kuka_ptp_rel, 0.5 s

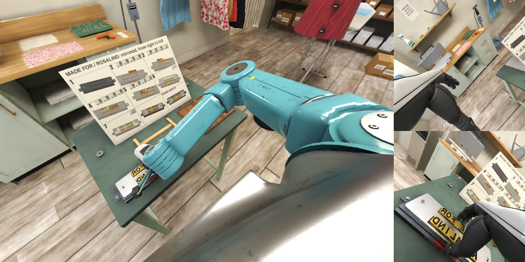R joints 79 28 -106 126 24 -88 101, 397 -58 33, 4 0 -100, 99 11 4, 54, tips 15 12 124, 24 81 125, 6 81 125. L joints 104 56 -51 94 75 -105 30, 503 353 420, 0 0 -100, -100 0 0, 96, tips 15 12 123, 21 -106 124, 4 -106 125. Torso joints 331. Base. Head -38 52. Camera 119 -46 519, 49 -38 -79, -61 -79 0

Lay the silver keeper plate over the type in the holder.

R: PTP_REL {A1 -0.08, A2 -0.10, A3 0.18, A4 0.36, A5 0.04, A6 -0.50, A7 0.06}
R: GRIP(39.9)
R: SET_middle({middle_x 1.2, middle_y 0.7, middle_z 0.8})
L: PTP_REL {A1 0.00, A2 0.05, A3 0.02, A4 0.05, A5 0.03, A6 -0.01, A7 0.01}
